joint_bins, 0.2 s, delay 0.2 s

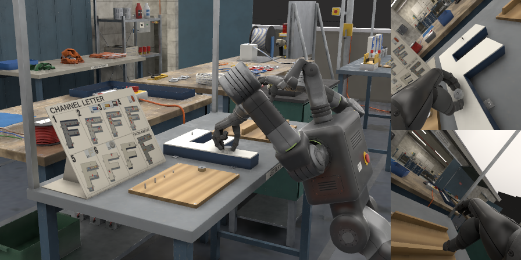R joints 71 87 -11 138 50 -86 60, 480 -397 160, 60 -22 -77, 72 -26 64, 86, tips 15 -4 124, 21 98 125, 4 97 125, -13 98 122, -27 94 107. L joints 167 28 -116 128 97 -65 93, 433 61 47, 0 0 -100, -100 4 0, 30, tips 15 -24 124, 24 -69 125, 6 -70 125, -10 -41 61, -22 -39 55. Torso joints 96. Base. Camera -293 1635 566, 46 -85 -25, -88 -48 1

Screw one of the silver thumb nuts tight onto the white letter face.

128 129 128 128 129 128 129 229 128 128 128 128 128 128 128 128 128 128 128 128 128 128 128 114 105 132 96 158 84 198 81 128 128 128 128 128 128 128 128 128 128 128 129 128 128 129 128 128 128 128
